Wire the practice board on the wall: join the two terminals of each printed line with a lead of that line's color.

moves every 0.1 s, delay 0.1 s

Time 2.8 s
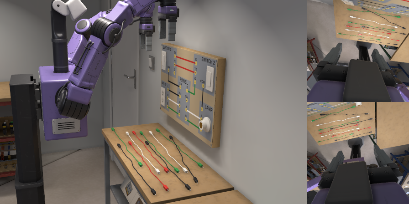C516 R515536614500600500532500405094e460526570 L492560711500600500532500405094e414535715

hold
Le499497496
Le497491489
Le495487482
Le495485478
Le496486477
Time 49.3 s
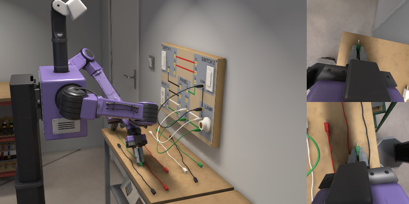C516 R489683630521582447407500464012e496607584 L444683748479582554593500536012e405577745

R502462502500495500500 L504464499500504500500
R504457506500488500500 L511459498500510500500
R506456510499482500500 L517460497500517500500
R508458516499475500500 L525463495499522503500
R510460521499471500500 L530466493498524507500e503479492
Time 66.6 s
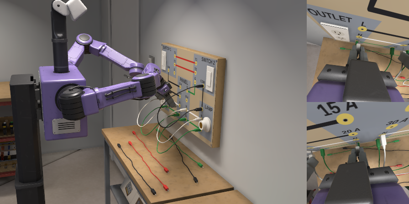C516 R529629687553583520535500406012e493581593 L514629724561576522535500406012e407556737

hold
hold
R502500500 L502500500
R504499502 L504500502
R506499503 L507500503
R508500504 L508500504
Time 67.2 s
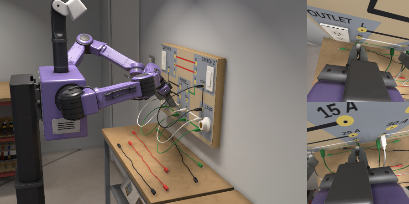C516 R530629688553583519535500406012e493581593 L515629725561576522535500406012e408556737

R510501503501499499500 L510500504
R512501503 L511501505501500500500
R516503504 L514502506501500499500
R519504505500500499500 L517503507
R520506506 L518504508
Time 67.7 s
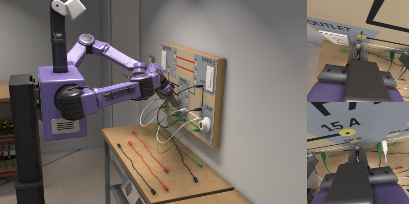C516 R533628689553583520536500407012e492582595 L519629726561576523535500406012e411556736

R522507506501501498500 L519505509501500498500
R521507506 L518505509
hold
hold
R521507505 L518505508
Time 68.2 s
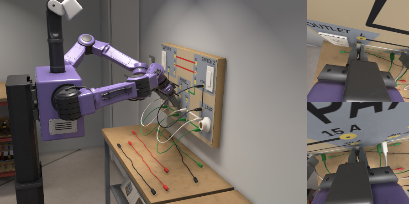C516 R534629689553583520535500406012e491584597 L520629726561576523535501406012e414557735

hold
R520507505 L517505508
R514505504e502503498 L512503506500500499500
R507503502500500499500 L506502503
R503502501 L502501501500500500500
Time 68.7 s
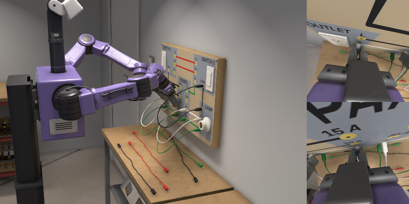C516 R534629689553582520535500406012e491584597 L520629726561576523535500406012e414557735

R500501499501500500512 L499500499501500500512
R500501499
hold
R498499500 L498500499500500500500
R497498500 L496498500
